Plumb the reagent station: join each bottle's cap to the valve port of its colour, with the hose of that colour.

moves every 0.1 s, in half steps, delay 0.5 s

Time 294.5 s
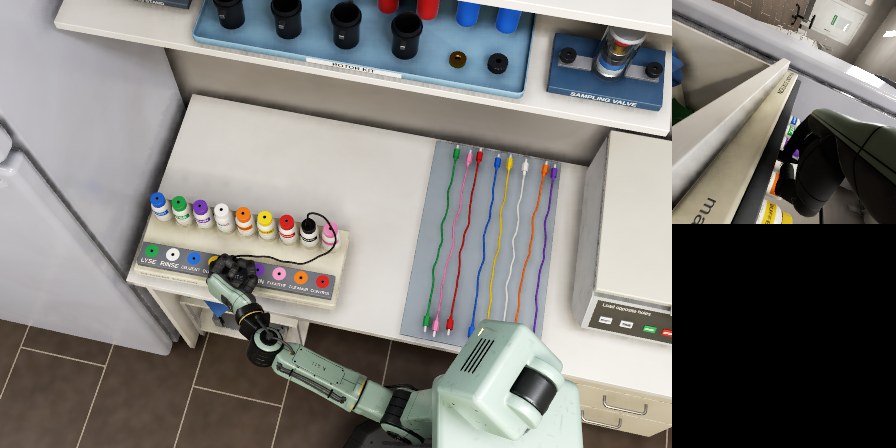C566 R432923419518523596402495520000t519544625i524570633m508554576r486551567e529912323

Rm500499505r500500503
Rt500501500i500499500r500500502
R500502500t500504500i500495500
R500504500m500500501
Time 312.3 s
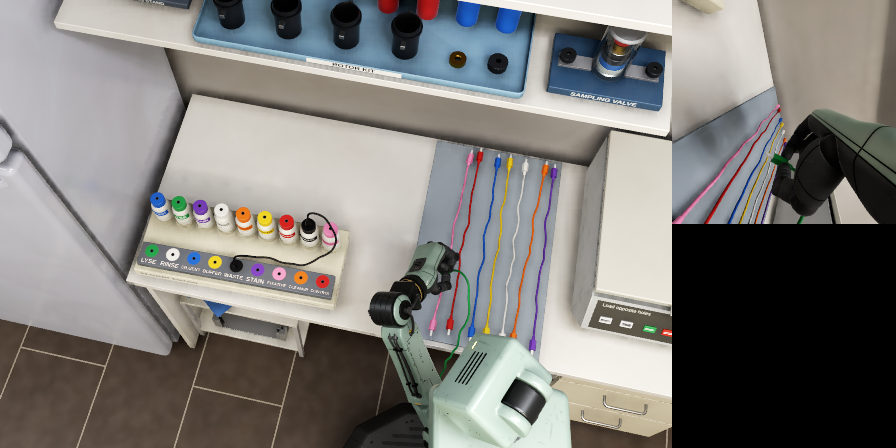C566 R557916402574567510496489599000t523542628i524568631m508554576r486552568e557930307

R414500473505464487500
R409500474507464487500
R405500473509464485500
R396500469513464486500
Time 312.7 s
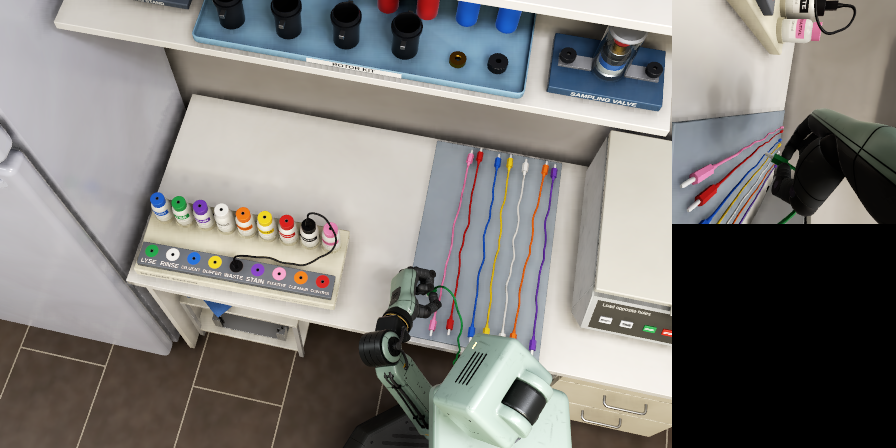C566 R544915393580551532463499593000t523542628i524568631m508554576r486552568e567929301

R386500467515464487500
R380500466515468487500
R376500466517472487500
R375498471516474489500
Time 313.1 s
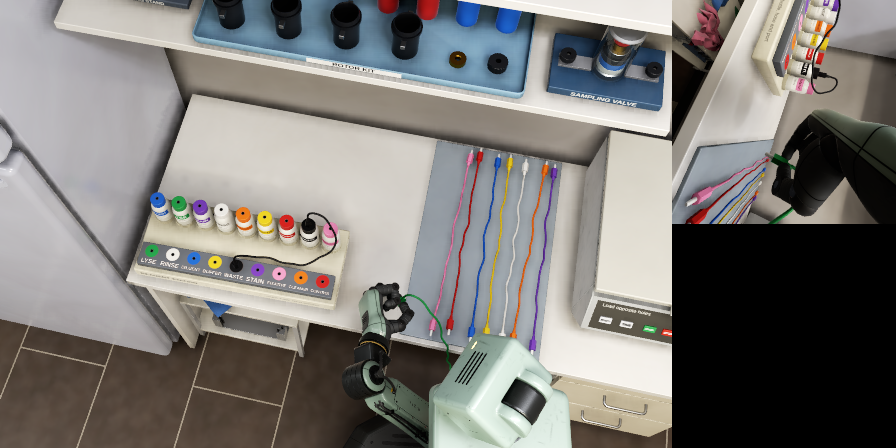C566 R525914388573540555440501580000t523542628i524568631m508554576r486552568e572929304

R376496480512478490500
R374490490507480493500
R371486501502482498500
R372482510498484502500
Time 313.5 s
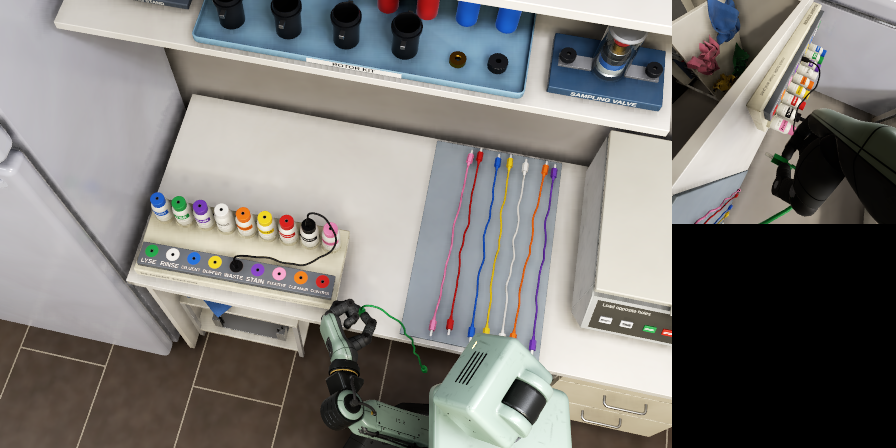C566 R500913381561525576422500563000t523542628i524568631m508554576r486552568e566930309

R371480513495484503500
R373480514495484503500
R373480514496484501500
R371480513496482501500
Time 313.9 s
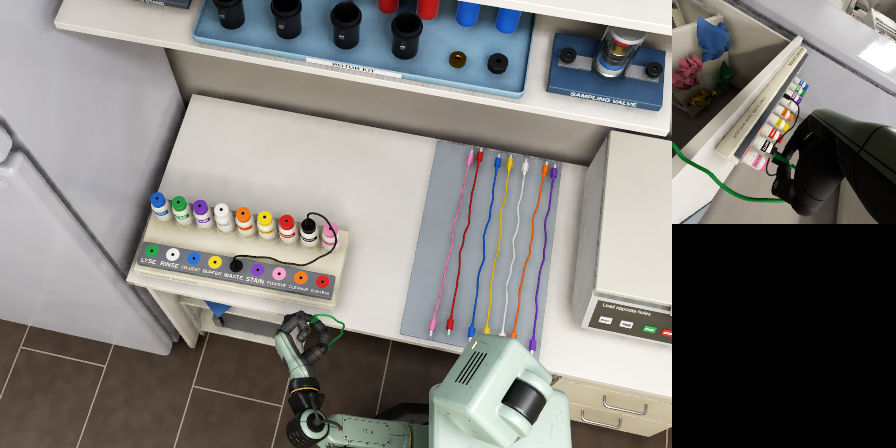C566 R473911378549515586413500550000t523542628i524568631m508554576r486552568e548930311

R373480514495482503500
R373480514493484503500
R373478514493484503500
R377478517495484503500
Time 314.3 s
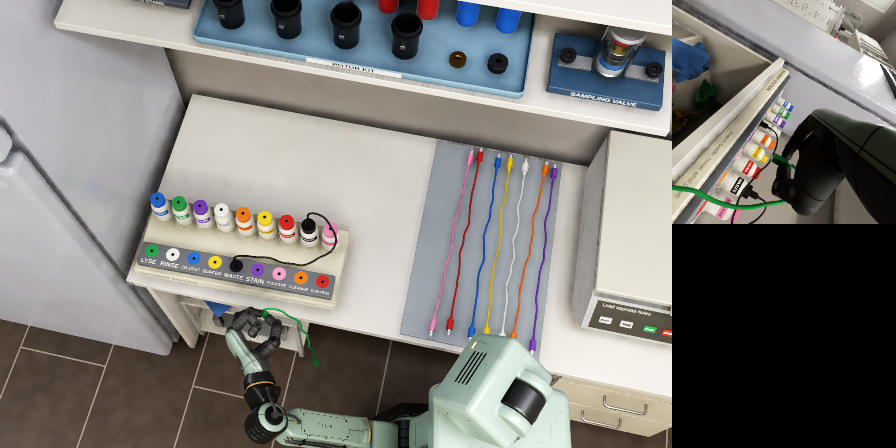C566 R446907381541517590409501541000t523542628i524568631m508554576r486552568e526926313

R382476522495484503500t503523487i505477482
R401470538495486503500
R431460562498488502500
R461452584
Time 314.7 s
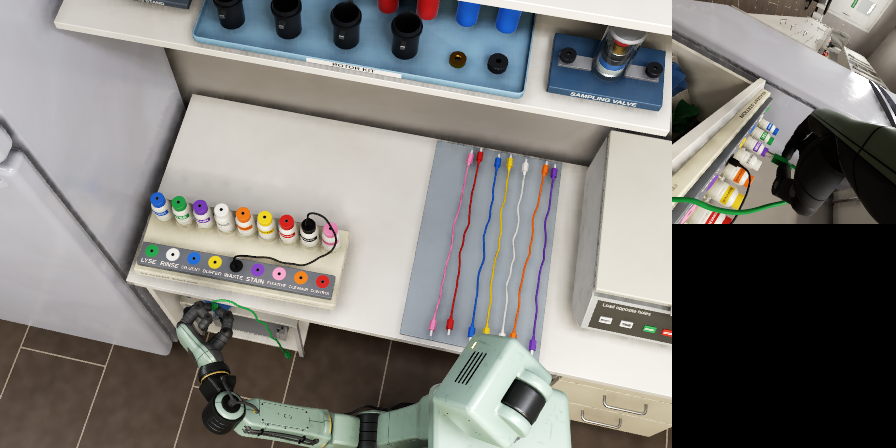C566 R418902384531521593405501531000t523542628i524568631m508554576r486552568e505918315

R484444603
R497448611
R503464609
R506482603
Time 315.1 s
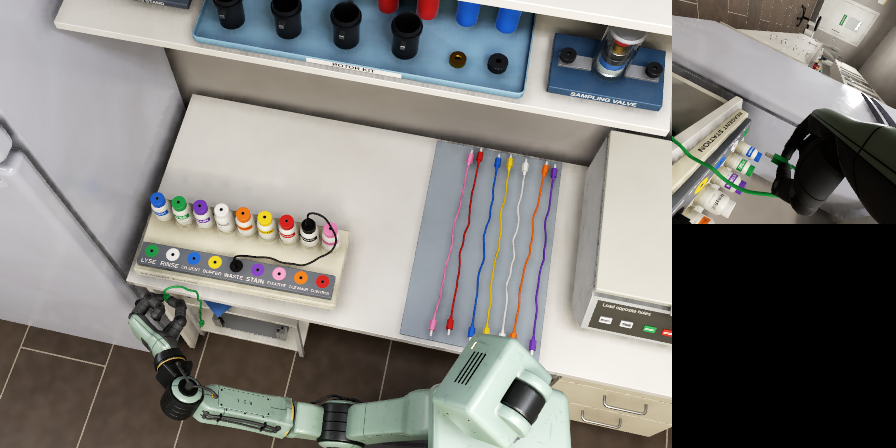C566 R395896390522523595403501523000t523542628i525568631m508554576r486552568e490907320

R511498598500498502500
R514510593
R514516593
R513516588
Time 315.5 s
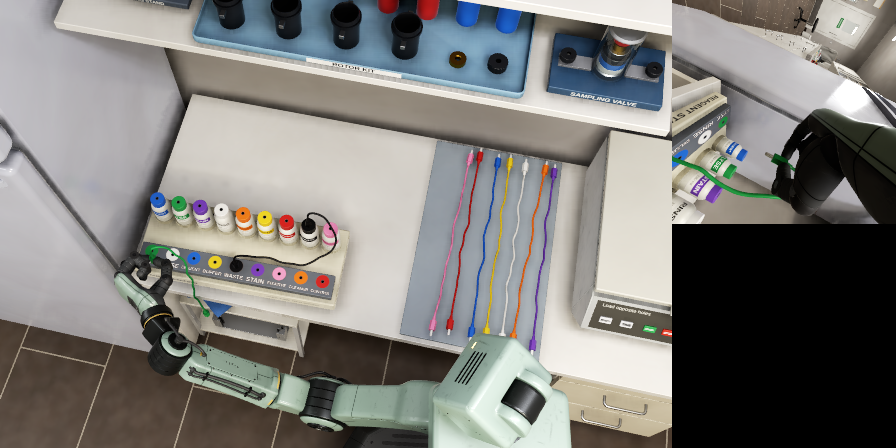C566 R392886412521524595402501521000t523543628i525568631m508554576r486552568e485901332

R514514582t503526485i505474482
R511510569
R507508548
R503504525
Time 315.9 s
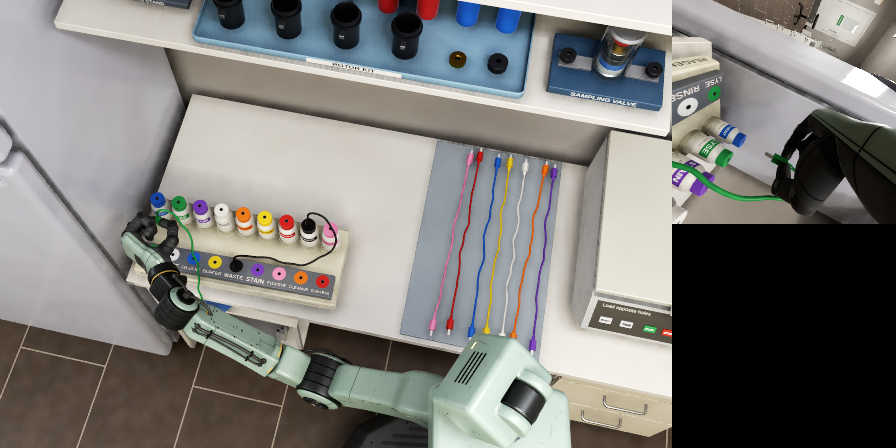C566 R394886433520524595402500521000t523543628i525568631m508554576r486552568e486897342

R502500509t503524485i505474482r500500499
Rt503521489i505478486m500501499r500501498
R500500500t502517491i504481488m500501497
Rt501513494i503485492m500501498
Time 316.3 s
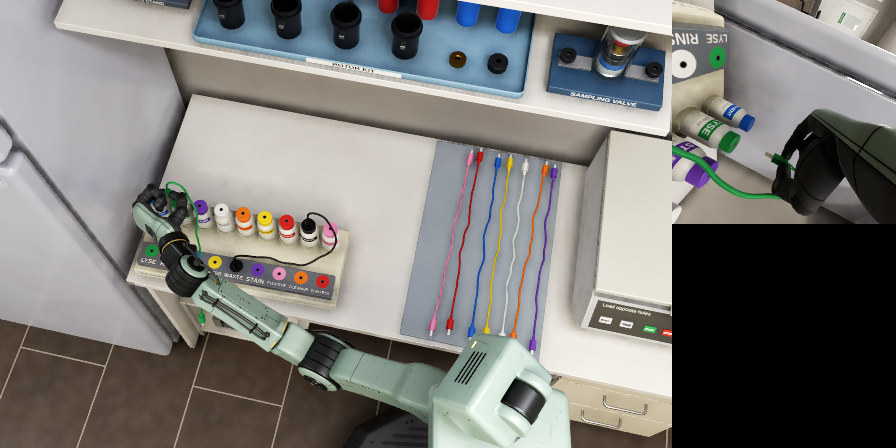C566 R397889449520524595402500521000t523543628i525569631m508554576r486552568e487894350

hold
Rm500499501r500500501
hold
hold
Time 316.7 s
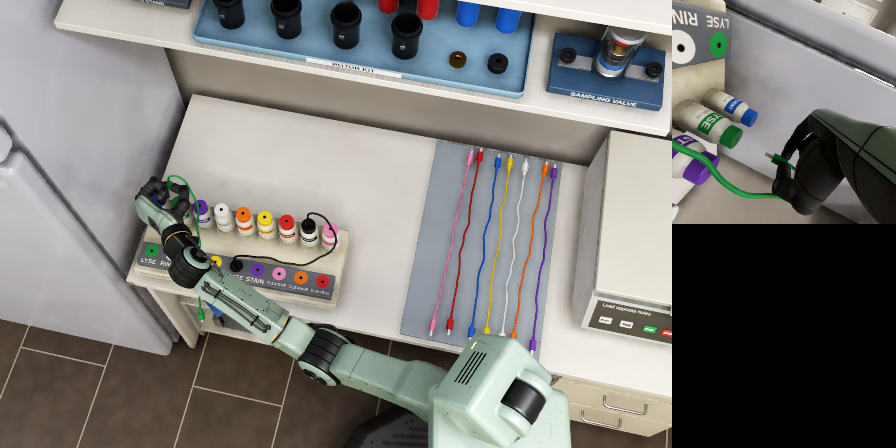C566 R397889451520524595402500520000t523543628i524568632m508554575r486552566e487894350

hold
hold
hold
hold
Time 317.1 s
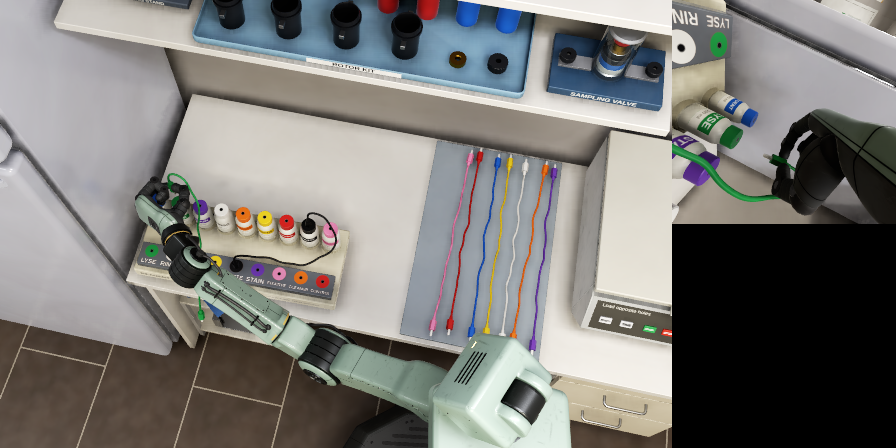C566 R397889452520524595402500520000t522542629i529567632m508554574r486552566e487894350

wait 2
R503512496
R504526493502498498500
R502538492504498499500
R501544494504500501500
R500538498
R500524500
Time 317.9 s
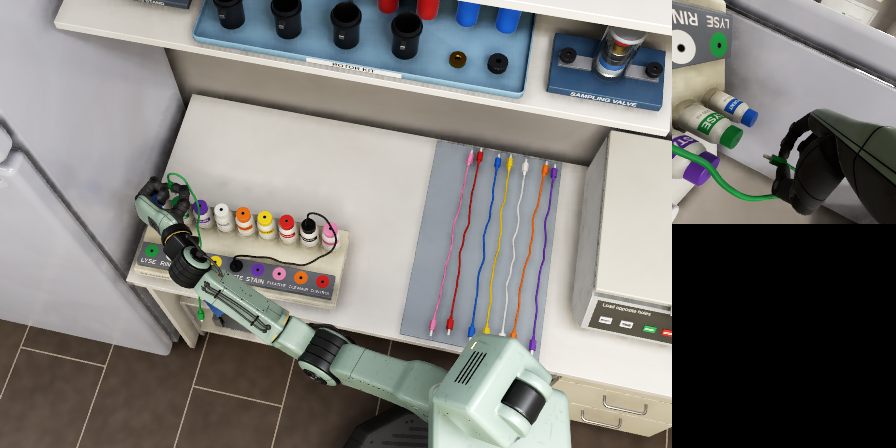C566 R397889452520524595402500520000t522542629i529567632m508554574r486552567e487895350

R500512500t502517491i499484490m500500501r500499501
Rt501514493i498486492r500499500
hold
Ri503485491
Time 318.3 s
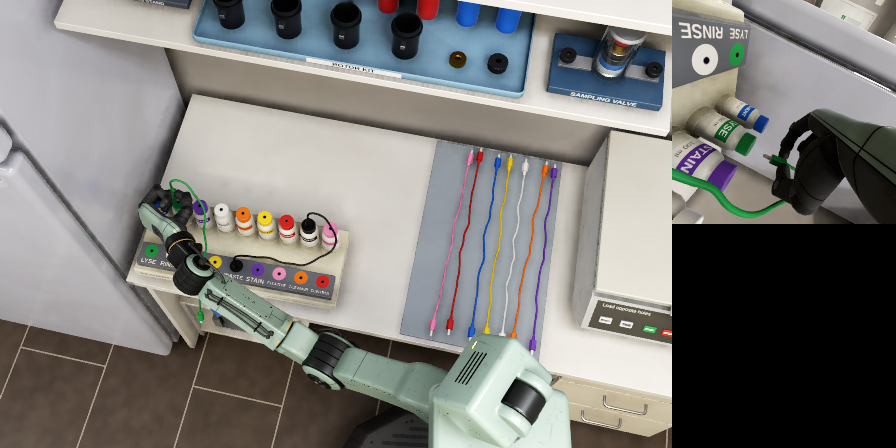C566 R398898450519522596402500520000t522542629i529567632m508554574r486552567e489898348

R502500500t502514493
hold
hold
hold
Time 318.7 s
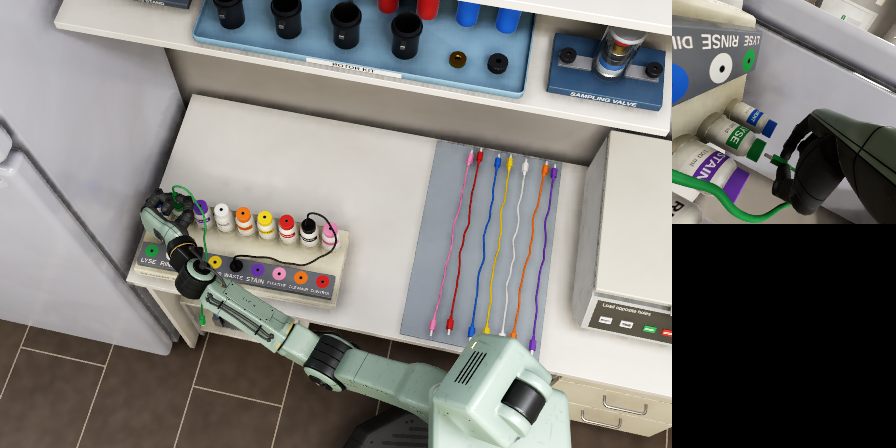C566 R397900450519522596402500520000t522542629i524568632m508554575r486552567e490898348

hold
hold
hold
hold
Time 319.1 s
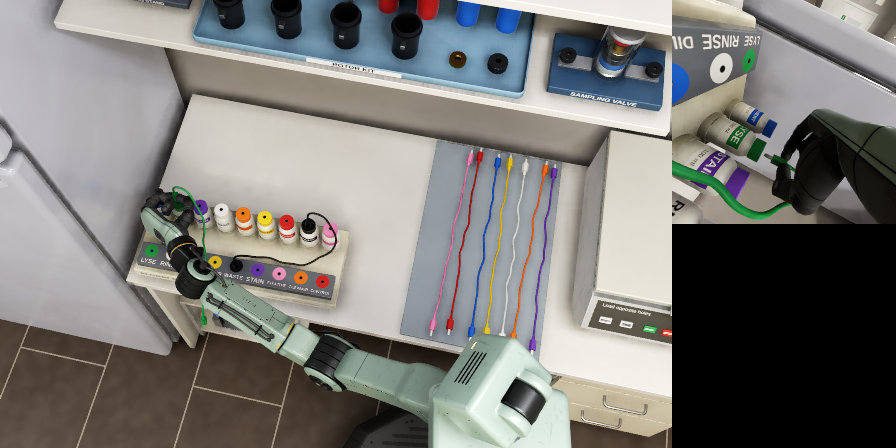C566 R398900450519522596402500520000t522542629i525567632m508554575r486551567e490898348

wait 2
R498502500
R498506500
R498510500502502498500
R500512500
R500510500500500500500
R502508500
R502508500t502517491i503483489
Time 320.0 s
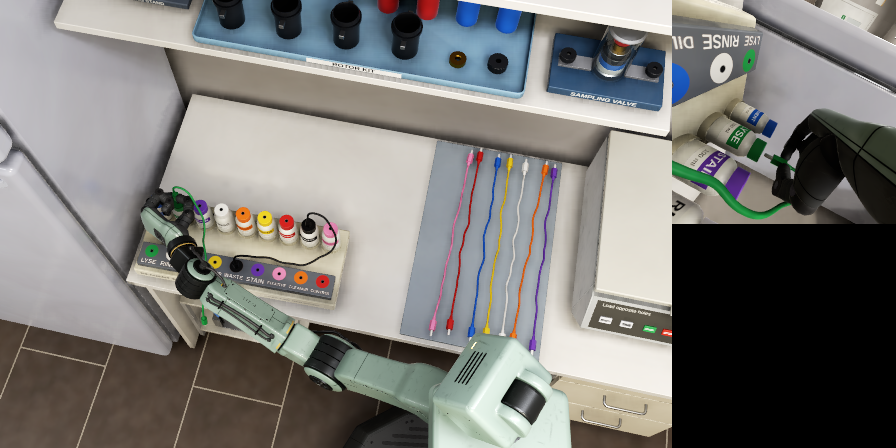C566 R397901450519522596402500520000t522542629i525567632m508554575r486551567e490898348

Rt503520489i504480487
Rt503522488i504478485
Rt504525486i505476483
R502506500t505528482i507473479
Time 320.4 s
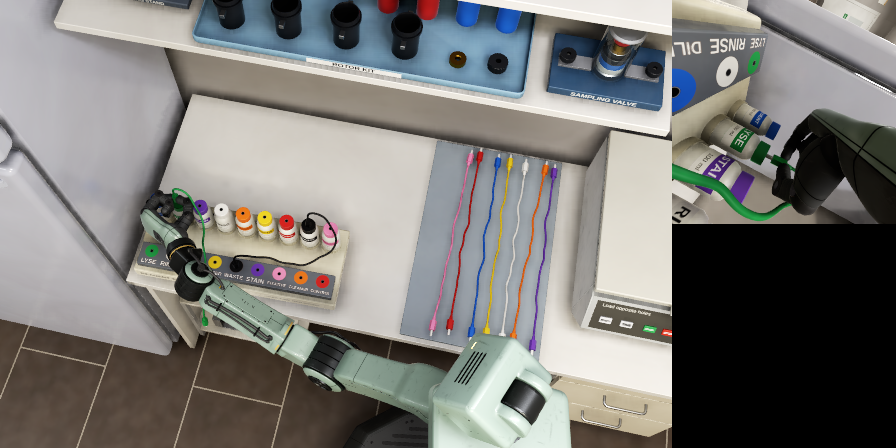C566 R397902450520521596402500520000t522542629i525568632m508554575r486551567e489898348

R502510500500500500500i506472479
R502514500500500502500
R504518501499500504500
R504524501501500504500
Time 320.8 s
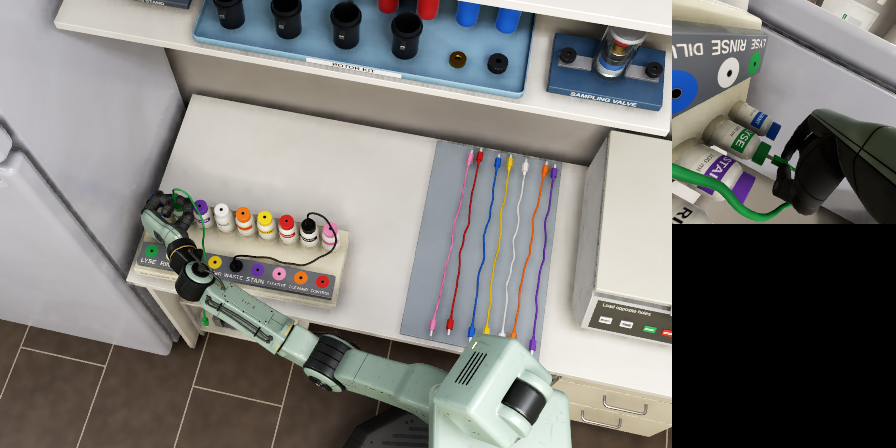C566 R397902450520521596402500520000t522542629i524568633m508554575r486551567e489898348

R504528501
R504526503500500502500
R506532503499500504500
R506536503499500504500
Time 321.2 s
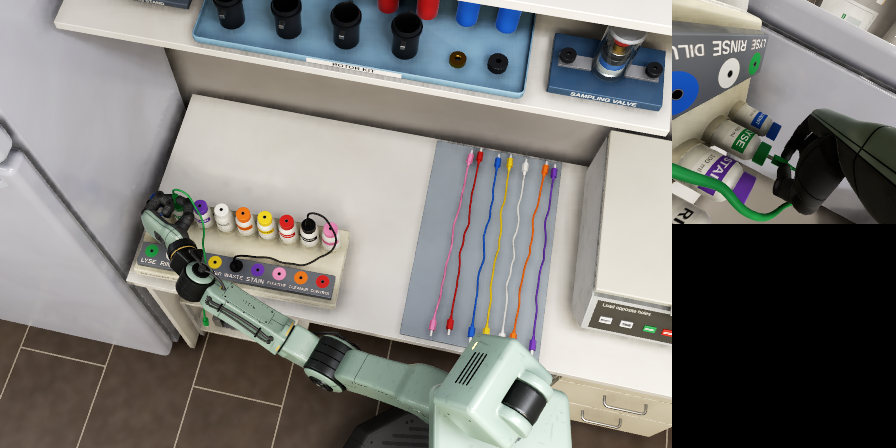C566 R397903450520521596402498520000t521543629i524568633m508554575r486551567e490898348

R506540503500500502500
R506540503
R505534505
R503528505497502495500
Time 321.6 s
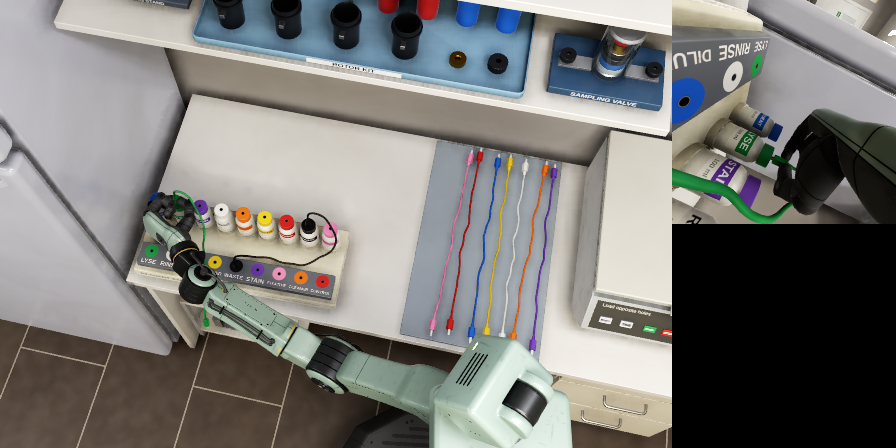C566 R398904450518520596402494520000t520543629i524568633m508554575r486551567e491899347

R504516503496502491500
R502506500498500491500
R502506502499500494500
hold
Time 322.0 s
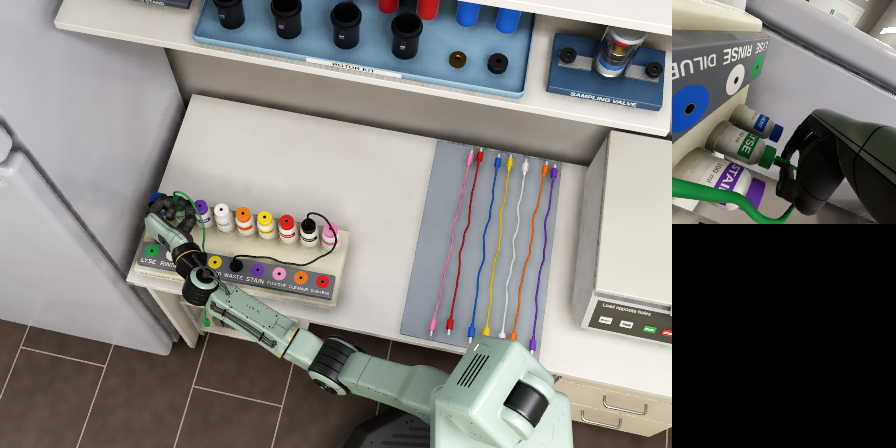C566 R398905450517520596402491519000t518544628i524569633m508554575r486551567e491900347

hold
R500500502500500500500
hold
R500502500
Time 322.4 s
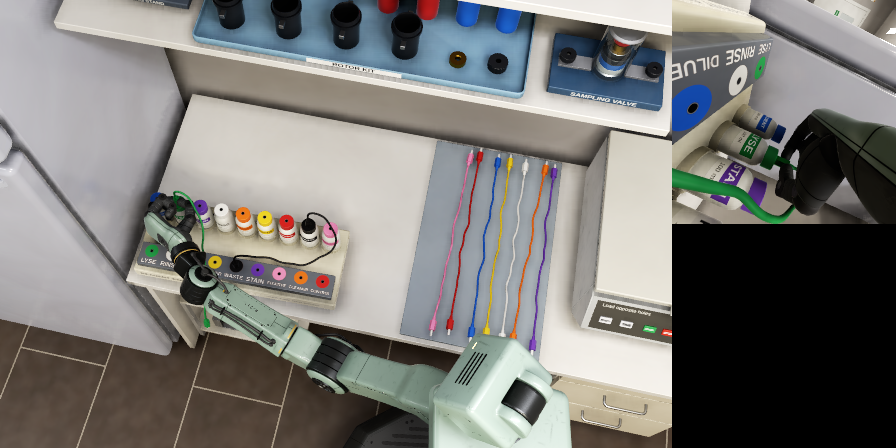C566 R397906450519521596402495520000t519544629i524568633m508554575r486551567e491899347

hold
R500500500
hold
hold
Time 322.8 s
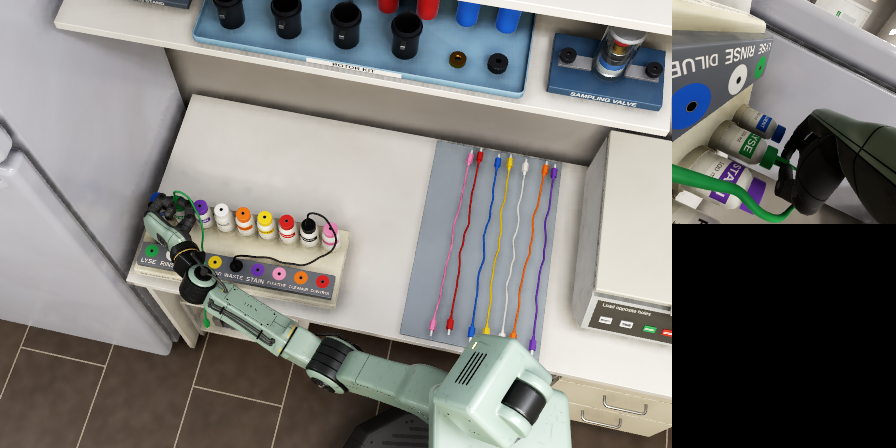C566 R397906450519521596402495520000t519543629i524568633m508554575r486551567e491899347

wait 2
R502502500t506523488i505476483m500500502r500500502
R502506500t502504502i501495498m500499507r500498506
R504506501500500498500t499484509i496519506m500499510r501496509
Rt499475509i495527506m499501509r500497509
Rt499471507i495531505m500500507r500500507
R500500502t500480502i498514501m500499505r500501504
Rt501488500i500502500m500499503
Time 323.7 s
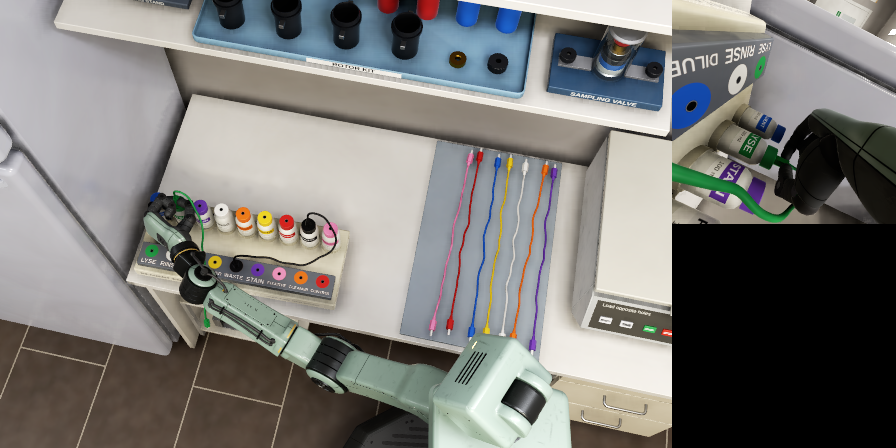C566 R397906450519521596402495520000t519543629i524568634m508553578r486551569e491899347

hold
Rt501498500
R500498500t501501500
R499496496t500502500
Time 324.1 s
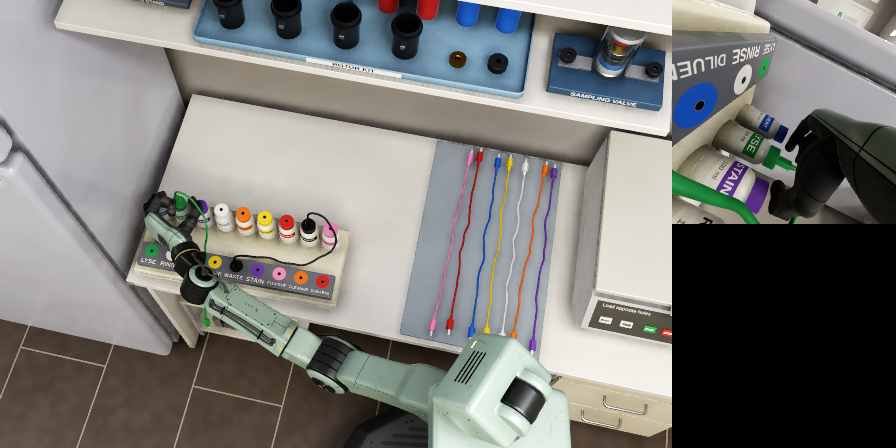C566 R398907450519521596402496520041t518515639i519599640m508553589r487549579e491900347

R498496491t500503500
R495494483t500503500
R493492472t500503500
R490488455t500502500
